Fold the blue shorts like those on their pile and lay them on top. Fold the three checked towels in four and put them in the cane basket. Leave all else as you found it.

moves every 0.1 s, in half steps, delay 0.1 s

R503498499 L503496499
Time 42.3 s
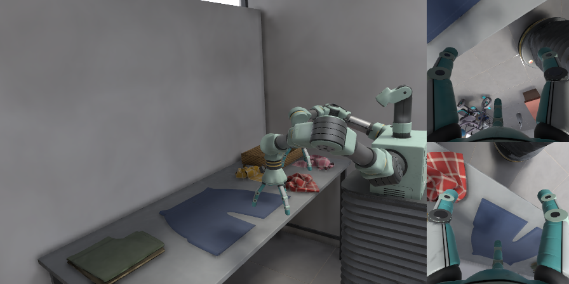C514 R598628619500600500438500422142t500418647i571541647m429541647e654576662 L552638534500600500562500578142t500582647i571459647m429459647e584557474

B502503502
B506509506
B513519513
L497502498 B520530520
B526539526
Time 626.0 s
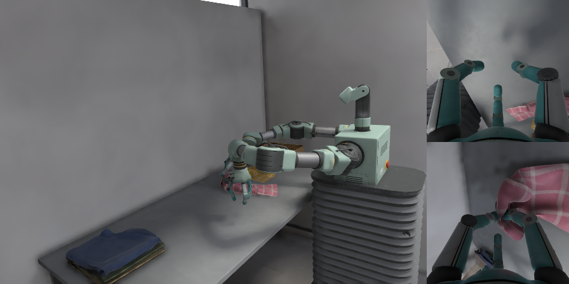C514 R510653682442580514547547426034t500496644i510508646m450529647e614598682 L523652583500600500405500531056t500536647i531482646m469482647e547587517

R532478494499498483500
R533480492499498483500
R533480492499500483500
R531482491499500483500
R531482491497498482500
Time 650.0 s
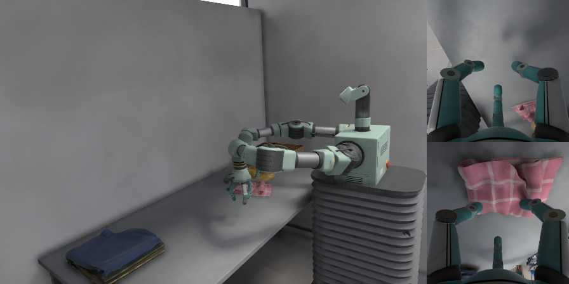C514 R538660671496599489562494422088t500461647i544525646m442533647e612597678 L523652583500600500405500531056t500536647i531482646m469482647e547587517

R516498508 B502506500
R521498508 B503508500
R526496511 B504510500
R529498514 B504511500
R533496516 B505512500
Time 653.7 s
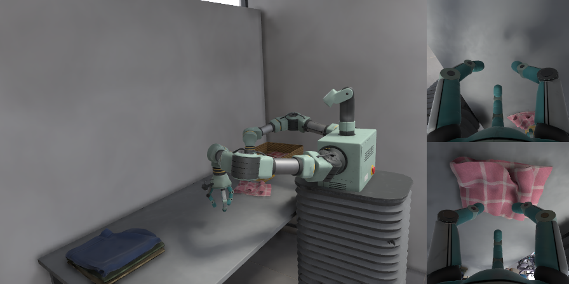C514 R544660670496600492573497431060t500464647i531518647m464521647e613588695 L500652570500600500405500531056t500536647i531482646m469482647e524587504

R534500491504478500500t500499500i501500500m504498500
R535500493504476500500t500496501i504502501m503498501
R533500492506476499500
R532500494506476499500
R533502492506478501500
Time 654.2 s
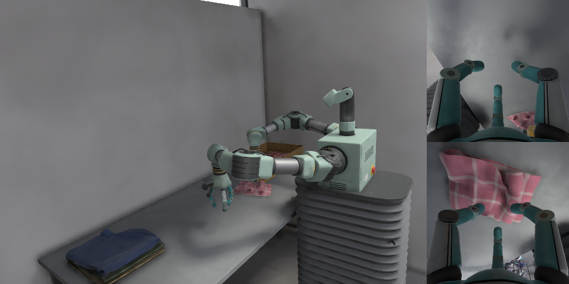C514 R550660668498600495583499444055t500464646i531517646m469518647e616586697 L500652570500600500405500531056t500536647i531482646m469482647e524587504

R533508492506478501500
R532512494506478501500
R530518493506478501500
R529520495506478501500
R528522494506480501500
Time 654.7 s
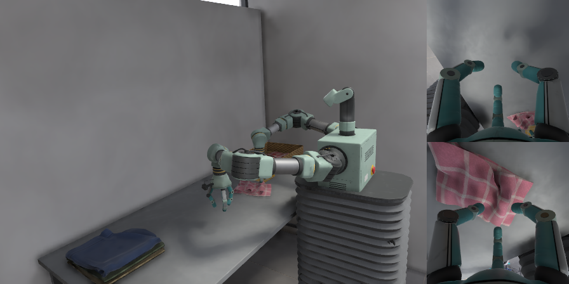C514 R556663667497600498590502457056t500464647i531518646m469518647e619586699 L500652570500600500405500531056t500536647i531482646m469482647e524587504

R524520496503482502500
R519516496502486501500
R515512498502490501500
hold
hold
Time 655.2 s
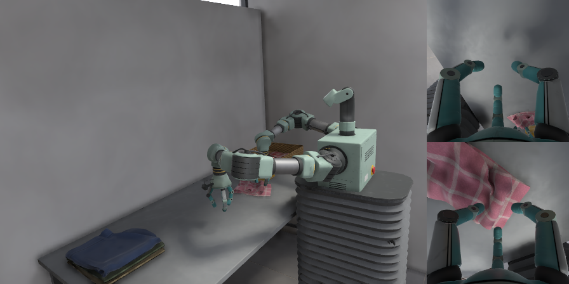C514 R560667666497600501594503467056t500464647i531518646m469518647e620587700 L500652570500600500405500531056t500536647i531482646m469482647e524587504

hold
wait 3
R499498502
hold
hold
hold
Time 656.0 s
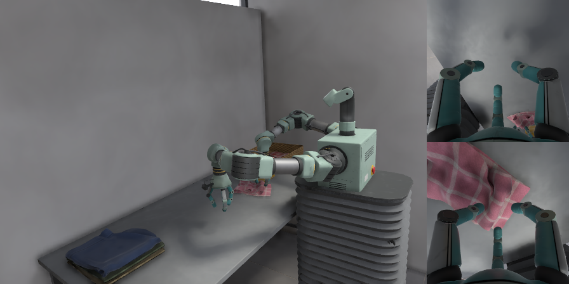C514 R560667666497600501595504468056t500464647i531518646m469518647e620587700 L500652570500600500405500531056t500536647i531482646m469482647e524587504

hold
R504506500500498500500
R506516501
R509526501
R508526503
R506518501
hold
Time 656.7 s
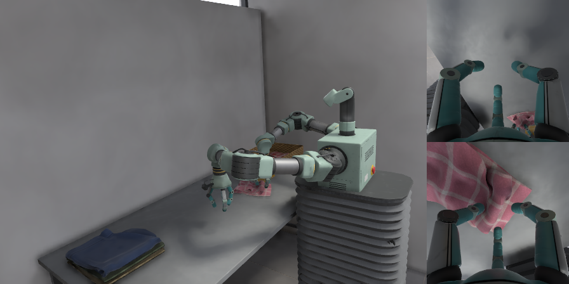C514 R560671667497600501595503469056t500464647i531518646m469518647e620590701 L500652570500600500405500531056t500536647i531482646m469482647e524587504

hold
hold
hold
R503502499
R503508499
R503514499
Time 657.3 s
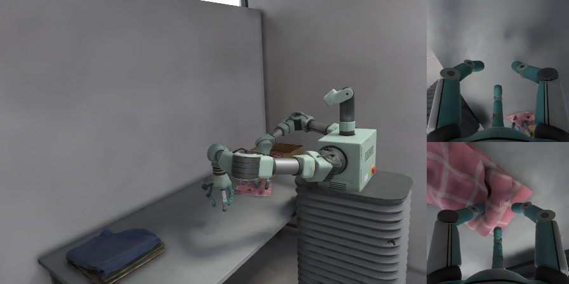C514 R561672667497600501595503469056t500464647i531518646m469518647e620590701 L500652570500600500405500531056t500536647i531482646m469482647e524587504

R503518499
R502518501
R502518501
R502516501
R503512499
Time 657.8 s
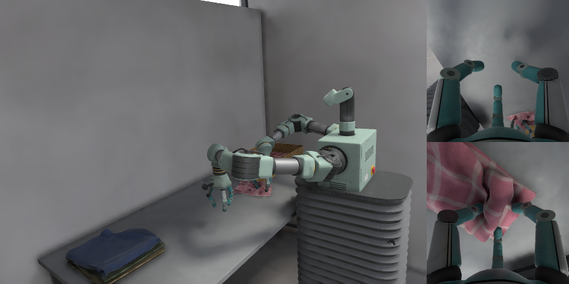C514 R560676667497600501595503469056t500464647i531518646m469518647e619593701 L500652570500600500405500531056t500536647i531482646m469482647e524587504

R503508499
R503506499
hold
R503502499
Ri500501501
Rm499501500
Ri499501501
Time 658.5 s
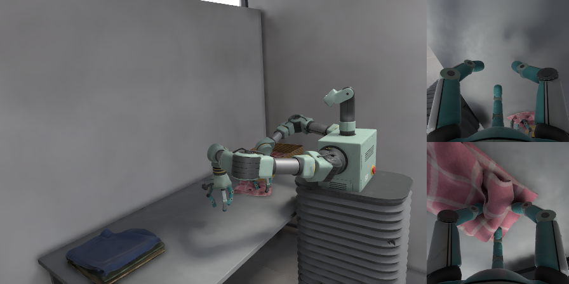C514 R560677667497600501595503469056t500464646i531518646m469518646e619593701 L500652570500600500405500531056t500536647i531482646m469482647e524587504

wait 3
Rt500477500
Rt500477502
Rt500481501
Rt500489501
Rt500490501
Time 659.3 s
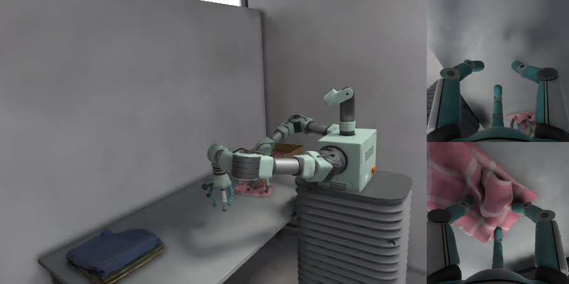C514 R560677667497600501595503469071t500441648i531518646m469518646e619593700 L500652570500600500405500531056t500536647i531482646m469482647e524587504

Rt500490500
Rt500490500
Rt500490499
Rt500490499
Rt500490498
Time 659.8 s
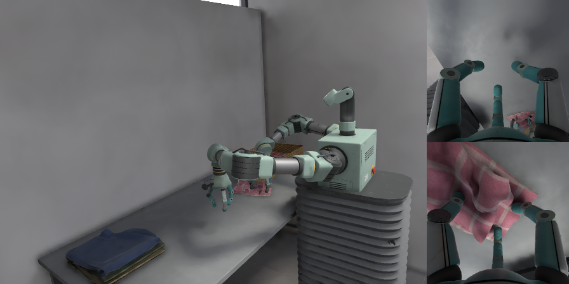C514 R560677667497600501595503469082t500425648i531518646m469518646e619593700 L500652570500600500405500531056t500536647i531482646m469482647e524587504

hold
hold
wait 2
R502490501
R502480501
R502466501
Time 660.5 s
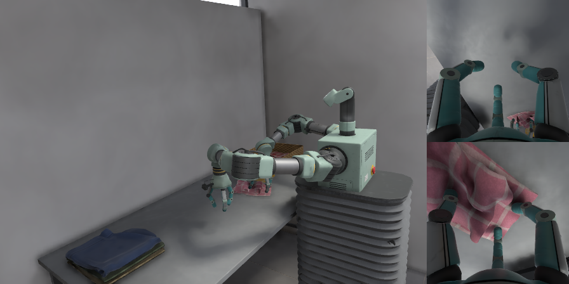C514 R560677667497600501595503469087t500417647i531518647m469518646e619593700 L500652570500600500405500531056t500536647i531482646m469482647e524587504

R502454501499502502500
R502446501
R502444501
R502454501500502500500
hold
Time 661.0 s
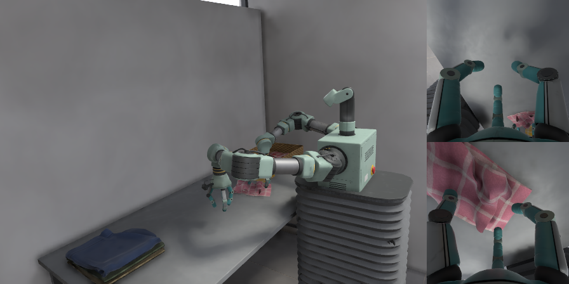C514 R560668667496600501595504468088t500417647i531519647m469518646e621587700 L500652570500600500405500531056t500536647i531482646m469482647e524587504

hold
hold
R502492501
R502488501
R502482501
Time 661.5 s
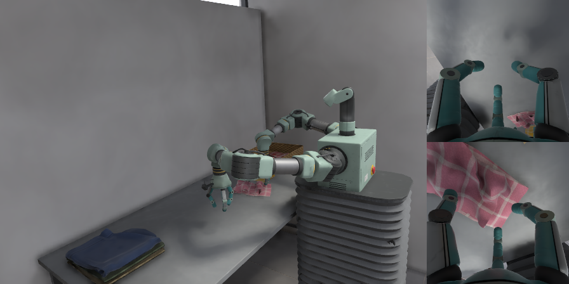C514 R560665667497600501594504467088t500417647i531519647m469518646e621586700 L500652570500600500405500531056t500536647i531482646m469482647e524587504

R501482498500502500500
hold
hold
R502496501
hold
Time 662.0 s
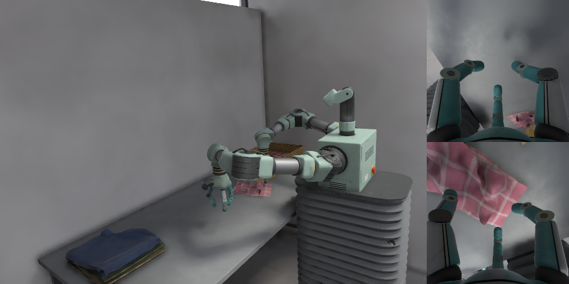C514 R560663667497600501594503467088t500417647i531519647m469518646e621584700 L500652570500600500405500531056t500536647i531482646m469482647e524587504

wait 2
R496494502500502500500t500516500i501500500
R488490504498506499500t500520500
R475486510496510500500t500519499
R464484513496516500500t500517499
R454482516494520499500t500516500
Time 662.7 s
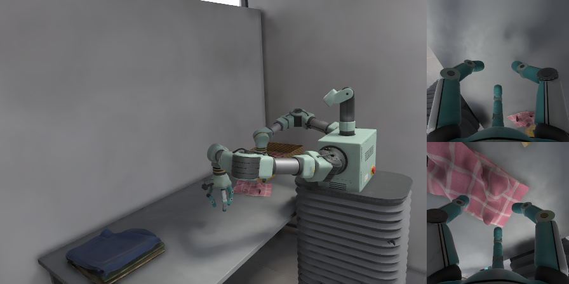C514 R556661668497600499593502462072t500441647i531519647m469518646e619585699 L500652570500600500405500531056t500536647i531482646m469482647e524587504

R448482519494522499500t500514500
R442482521491524499500t500512500
R442486521491524499500t500512500
R443490519491526499500t500508498i490493496m510494497
R446496518494526499500t500503500i500499500m500500501
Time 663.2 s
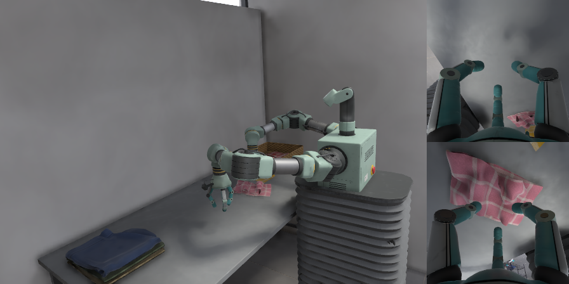C514 R544659672498600494585499448055t500462646i529517646m470517646e613586694 L500652570500600500405500531056t500536647i531482646m469482647e524587504

R446500518494526499500t500502500i502501500m498501501
R448504519497526498500
R449508518497526498500t500501500
R450512516497526498500
R450514516497526498500
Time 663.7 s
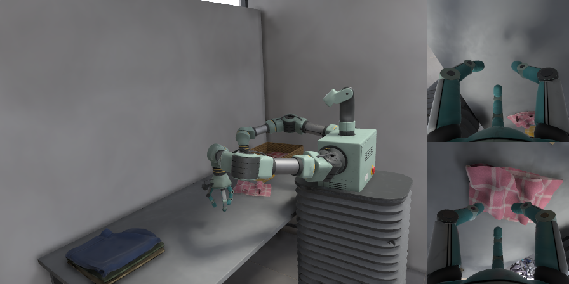C514 R533660675499600491574495433056t500464646i531518646m469518647e604591687 L500652570500600500405500531056t500536647i531482646m469482647e524587504

R452518517497526498500
R455520515497524498500
R462520512497520498500
R473518509498516499500
R481514507499512502500
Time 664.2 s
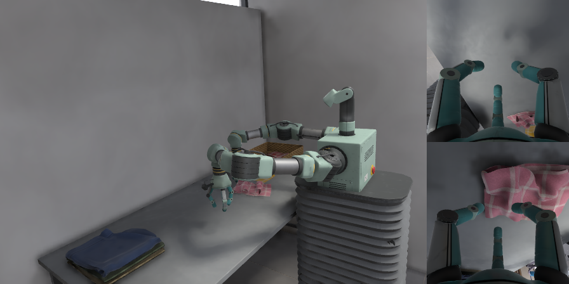C514 R524664678500599488562491422057t500464646i531518646m469518647e594599675 L500653570500600500405500531056t500536647i531482646m469482647e524587504

R491508504499508502500
hold
hold
hold
hold
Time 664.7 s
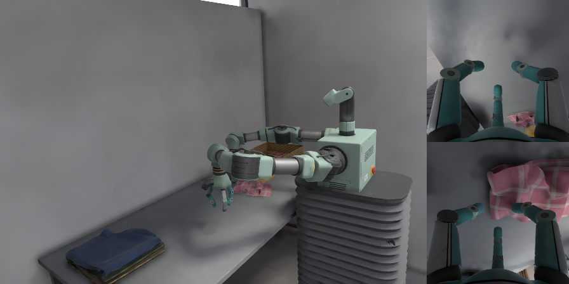C514 R522666679499599488560491420057t500464646i531518646m469518647e592601671 L500652570500600500405500531056t500536647i531482646m469482647e524587504

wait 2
R508504498
R510512499
R513520499
R513522499
R513522499
R513520499
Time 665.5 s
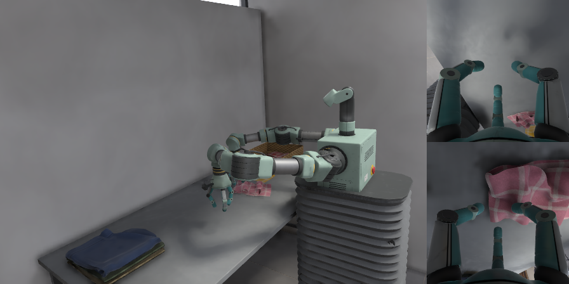C514 R522669679499599488560491420057t500464646i531518646m469518647e593603673 L500652570500600500405500531056t500536647i531482646m469482647e524587504

R510514499
hold
hold
R506498499
hold
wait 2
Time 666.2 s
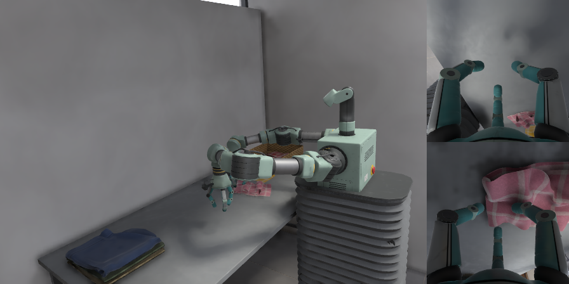C514 R523672679499599488560491420057t500464646i531518646m469518647e594604674 L500652570500600500405500531056t500536647i531482646m469482647e524587504

hold
R508496498
hold
R508496498
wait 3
R507502500
R507512500
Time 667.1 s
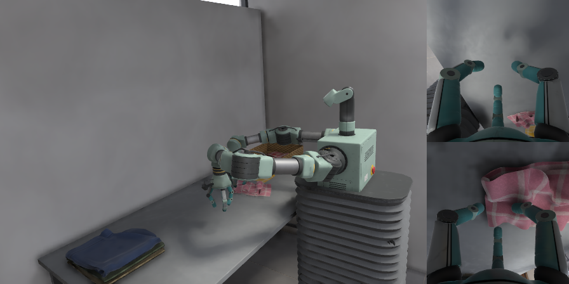C514 R523671679499599488560491420057t500464646i531518646m469518647e594603675 L500652570500600500405500531056t500536647i531482646m469482647e524587504

R507520497
R507526497
R505526496
R505528496
R506522499i502501501
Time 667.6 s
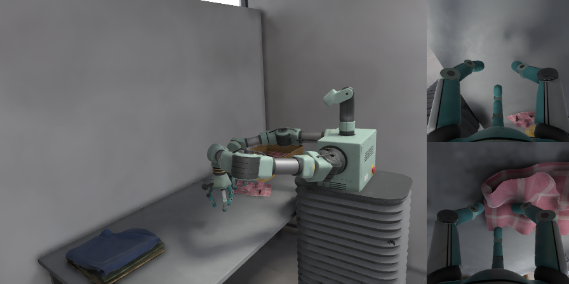C514 R523676678499599488560491420056t500464646i530518646m469518647e594606674 L500652570500600500405500531056t500536647i531482646m469482647e524587504

R506512499
R504506498
Ri504501503
Ri505501503
R504506498i505501503
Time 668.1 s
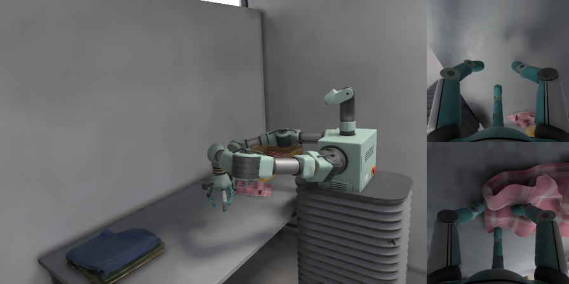C514 R524676679499599488560491420055t500464646i529518645m469518647e593607674 L500652570500600500405500531056t500536647i531482646m469482647e524587504

Ri505501503
Ri506501503
Ri506502503
hold
R503506499i507502503
hold
Ri507502503
R506508499i507502502
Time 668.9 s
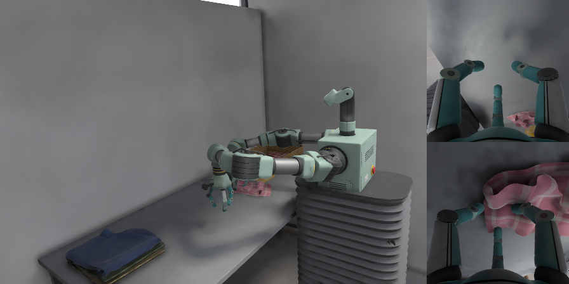C514 R524676679499599488560491420056t500464646i530518647m469518647e593607673 L500652570500600500405500531056t500536647i531482646m469482647e524587504

hold
Ri508502502
hold
hold
Rt500517500i489493501m482510500
Rt500518501i486492499
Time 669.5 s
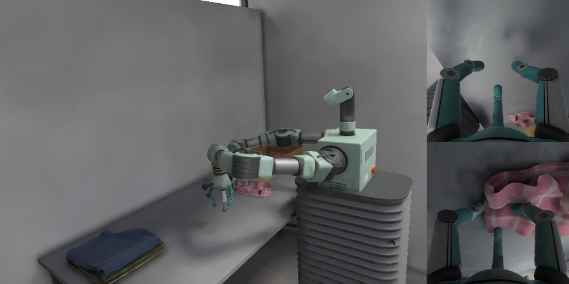C514 R524676679499599488560491420056t500464646i531518647m468518647e593607674 L500652570500600500405500531056t500536647i531482646m469482647e524587504

Rt500519499i486492498m485509499
Rt500521495i486491496m493504499
Rt500522493i487491496
Rt500517494i488490496
Ri488489496
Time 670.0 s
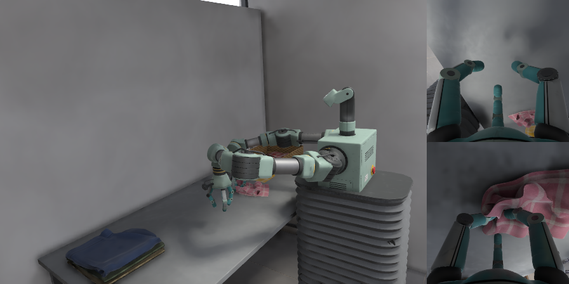C514 R524676679499599488560491420039t500494644i513512645m450529646e594607674 L500652570500600500405500531056t500536647i531482646m469482647e524587504

Ri488488495
Ri488488494
Ri487488493
hold
R504504498
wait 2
R506496499
R505494496502500501500
R508486495
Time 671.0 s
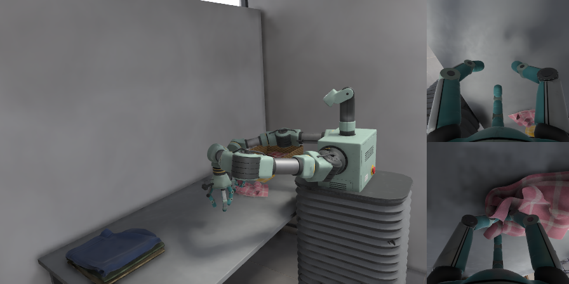C514 R524676679499599488560491420034t500496644i509510645m450529646e594606675 L500652570500600500405500531056t500536647i531482646m469482647e524587504

R509478494
R512468496
R513460494502500501500
R516452493
R519448493
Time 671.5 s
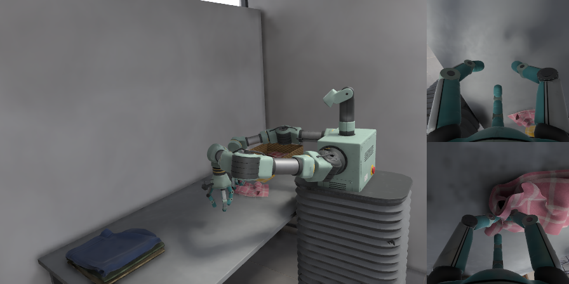C514 R525671678498599489560492420034t500496644i509510645m450529646e596601678 L500652570500600500405500531056t500536647i531482646m469482647e524587504

R521444492503500499500
R522444490503500499500
R524442492504500500500
R527444491
R530444490504500500500
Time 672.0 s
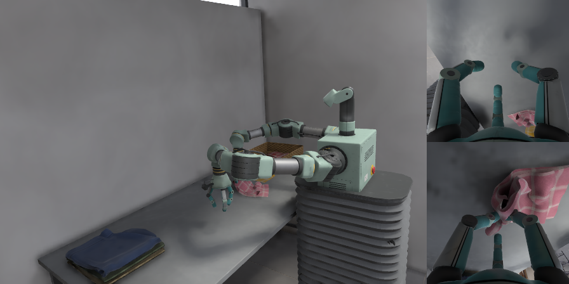C514 R528661676498600491560494420034t500496644i509510645m450529646e600592682 L500652570500600500405500531056t500536647i531482646m469482647e524587504

R531446489
R531448489503498499500
R532448490503498499500
R532448490503498499500
R532446490504498500500
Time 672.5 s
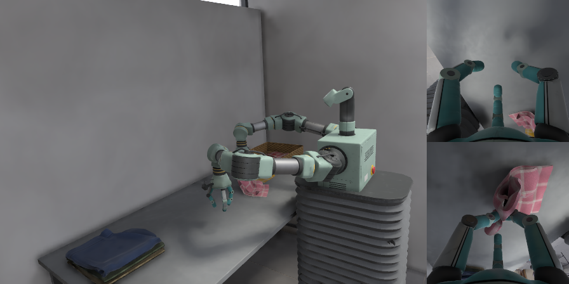C514 R533651674498600494560496420034t500496644i509510645m450529646e606584686 L500652570500600500405500531056t500536647i531482646m469482647e524587504

R532446490
R532446490503494499500
R532448490503492499500
R531448489503490499500
R532448490503492499500
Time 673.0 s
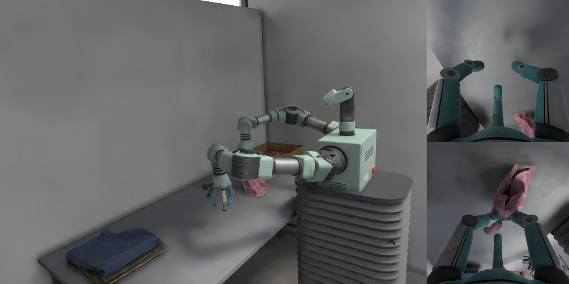C514 R539640672498600496563498422034t500496644i509510645m450529646e610575688 L500652570500600500405500531056t500536647i531482646m469482647e524587504

R532448490503492499500
R532448490501492498500
R533448488501490498500
R534450491501492498500
R534450491503492499500
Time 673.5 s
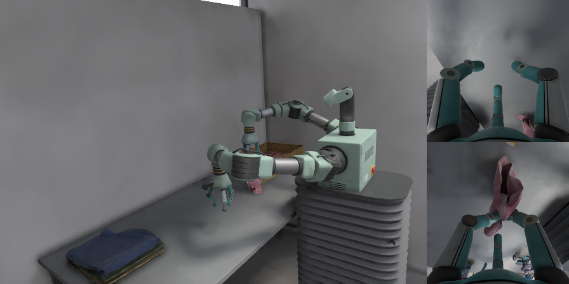C514 R545630670499600498568499426034t500496644i509510645m450529646e615568688 L500652570500600500405500531056t500536647i531482646m469482647e524587504

R531454491503492499500
R530458490503492499500
R526464493503494499500
R522470495503494499500
R518476497
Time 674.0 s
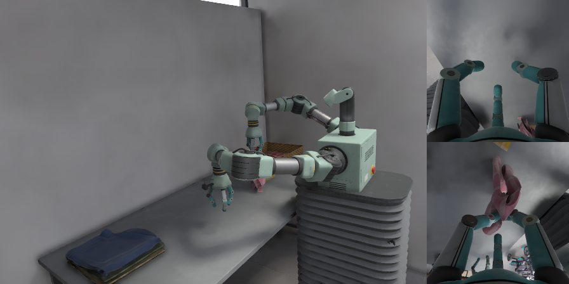C514 R551622669500600500571500430034t500496644i509510645m450529646e620562688 L500652570500600500405500531056t500536647i531482646m469482647e524587504

R514480497
hold
hold
hold
hold
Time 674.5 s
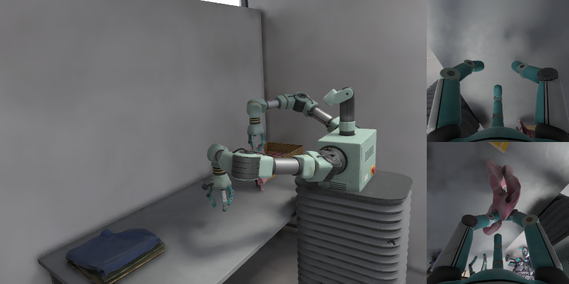C514 R552620668500600500572500431034t500496644i509510645m450529646e621561688 L500652570500600500405500531056t500536647i531482646m469482647e524587504

hold
hold
R502498501
hold
hold
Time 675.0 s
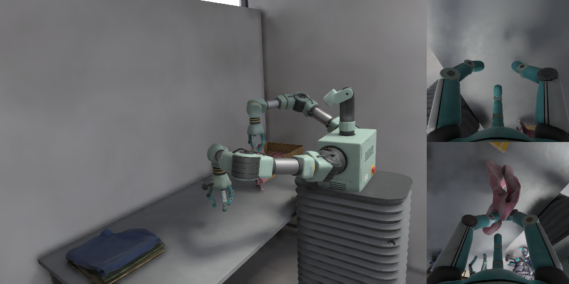C514 R552619668500600500572500431034t500496644i509510645m450529646e621561688 L500652570500600500405500531056t500536647i531482646m469482647e524587504

hold
hold
hold
hold
hold
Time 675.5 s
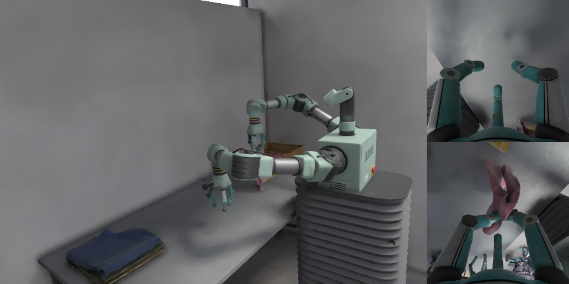C514 R552620668500600500572500431034t500496644i509510645m450529646e620561688 L500652570500600500405500531056t500536647i531482646m469482647e524587504

hold
hold
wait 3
R504494500500496500500
R506492499500492500500
R507488500500488500500
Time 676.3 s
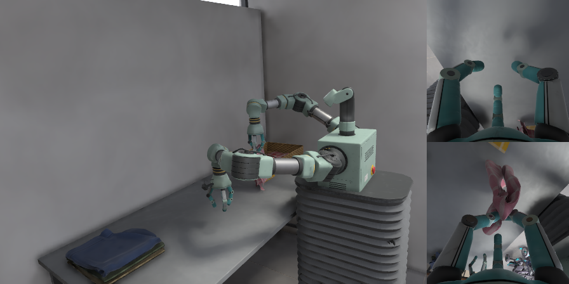C514 R552619668500600500573500432034t500496644i509510645m450529646e621561688 L500652570500600500405500531056t500536647i531482646m469482647e524587504

R509486501500486500500
R511482502500482500500
R512480500500478500500
R513478501500474500500
R513476501500470500500
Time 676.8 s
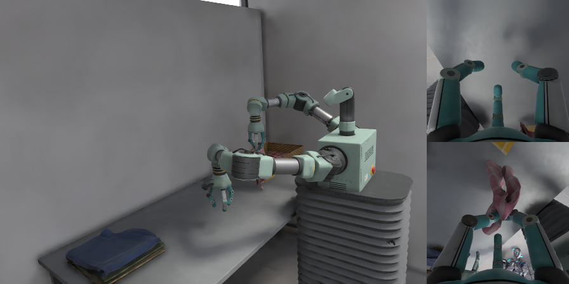C514 R553616668500600500581500442034t500496644i509510645m450529646e622559687 L500652570500600500405500531056t500536647i531482646m469482647e524587504

R515472502500466500500
R515470502500464500500
R516470501500460500500
R518470502500458500500
R517470503500458500500
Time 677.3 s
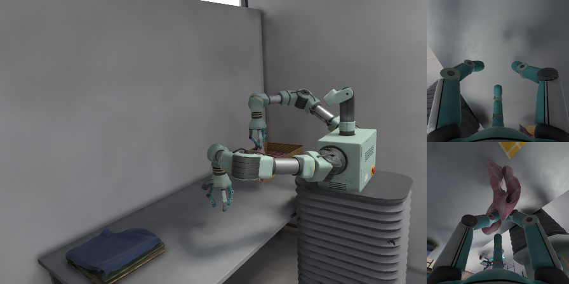C514 R556611669500600500594500465034t500496644i509510645m450529646e624556687 L500652570500600500405500531056t500536647i531482646m469482647e524587504

R517472503500458500500
R517476503500458500500
R517480503500456500500
R517484503500456500500
R515488502500454500500
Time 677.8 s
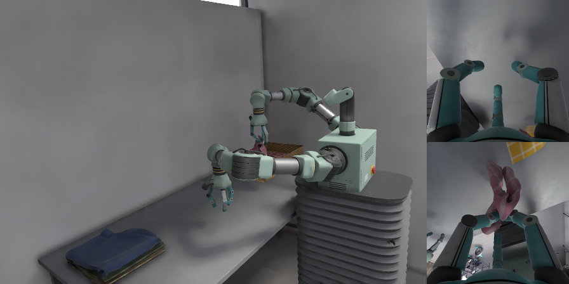C514 R559607669500600500600500494034t500496644i508510645m450529646e627553687 L500652570500600500405500531056t500536647i531482646m469482647e524587504

R515490502500454500500
R514492504503452499500
R514492504503452499500
R514494504503450499500
R514494504502450501500
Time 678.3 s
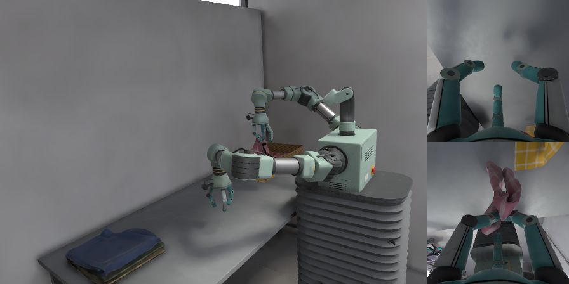C514 R561605670500600502596499527034t500496644i508510645m450529646e629552687 L500652570500600500405500531056t500536647i531482646m469482647e524587504

R514494504502450501500
R514494504502450501500
R514494504503452499500
R515494502503452499500
R514494504504452500500
